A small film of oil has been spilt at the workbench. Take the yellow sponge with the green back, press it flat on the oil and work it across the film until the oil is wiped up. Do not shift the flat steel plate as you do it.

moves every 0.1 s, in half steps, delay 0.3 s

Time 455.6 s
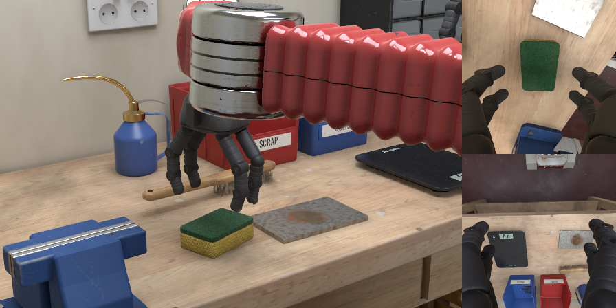C517 R589541509500600500418500443126t518426647i518574647m482574647r482426647e670496518 L495594502500600500578500438085t518550647i518449647m482449647r482551646e505530421

R503496497 L501530499t500499499i500504499m500504499r500496499
L501518499t500496499i500504499m500504499r500496499
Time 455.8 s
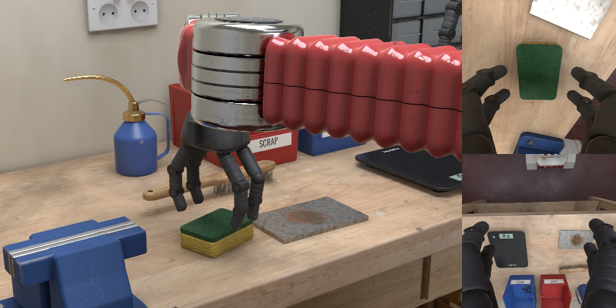C517 R589541509500600500418500443126t518426647i518574647m482574647r482426647e670496518 L495599502500600500578500437083t518549647i518451647m482451647r482549647e505532421

Lt500492500i500505500m500505500r500495500
Lt500490500i500505500m500505500r500495500
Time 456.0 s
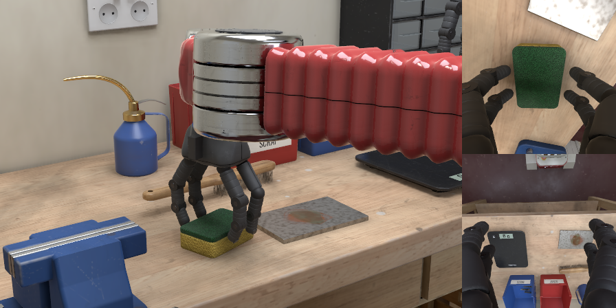C517 R589541509500600500418500443126t518426647i518574647m482574647r482426647e670496518 L495603502500600500578500438078t518548647i518455647m482455647r482545647e506535421

Lt500496500i500505500m500505500r500495500
Lt500499500i500501500m500501500r500499500
